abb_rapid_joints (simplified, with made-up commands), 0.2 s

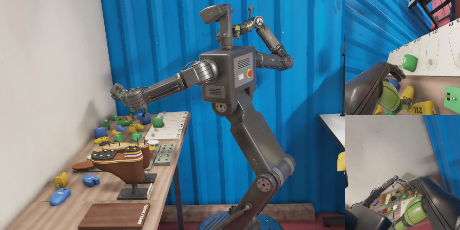R joints 131 118 -57 139 -21 71 -116, 130 -207 486, -11 91 -40, 98 15 8, 96, tips 15 -12 123, 21 106 124, 4 106 125, -13 107 122, -28 104 102. L joints 67 39 -68 72 112 -75 -93, 530 158 86, 19 -16 -97, 38 92 -8, 51, tips 15 -14 124, 23 -80 125, 6 -80 125, -10 -40 66, -21 -40 59. Torso joints 460. Base. Camera -924 1642 694, 60 -74 -29, -79 -61 -9
T_ROB_R: MoveAbsJ [130.9,117.6,-57.5,138.8,-21.3,71.5,-116.5], v10, fine, tool0;
T_ROB_R: g_MoveTo 96.0;
T_ROB_R: Set_thumb [15.0,-12.1,123.1];
T_ROB_R: Set_index [21.1,105.7,124.2];
T_ROB_R: Set_middle [4.0,106.3,125.3];
T_ROB_R: Set_ring [-12.5,106.7,121.6];
T_ROB_R: Set_little [-28.1,104.4,102.2];
T_ROB_L: MoveAbsJ [66.6,39.3,-68.2,71.7,112.0,-74.9,-93.0], v10, fine, tool0;
T_ROB_L: g_MoveTo 51.0;
T_ROB_L: Set_thumb [14.8,-13.9,124.5];
T_ROB_L: Set_index [23.3,-79.8,125.4];
T_ROB_L: Set_middle [6.4,-79.9,125.1];
T_ROB_L: Set_ring [-9.7,-40.4,66.1];
T_ROB_L: Set_little [-20.9,-39.5,59.1];
Set_torso [460.4];
Set_base [0.0,0.0,0.0];

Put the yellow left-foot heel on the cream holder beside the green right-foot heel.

T_ROB_R: Set_thumb [14.9,-12.0,123.1];
T_ROB_L: MoveAbsJ [67.1,37.5,-67.0,65.0,112.9,-80.7,-106.2], v150, fine, tool0;
T_ROB_L: Set_thumb [14.7,-14.1,124.5];
T_ROB_L: Set_index [23.3,-79.7,125.4];
T_ROB_L: Set_ring [-9.7,-40.4,65.6];
T_ROB_L: Set_little [-20.7,-39.5,59.2];
Set_base [-0.1,0.0,0.0];
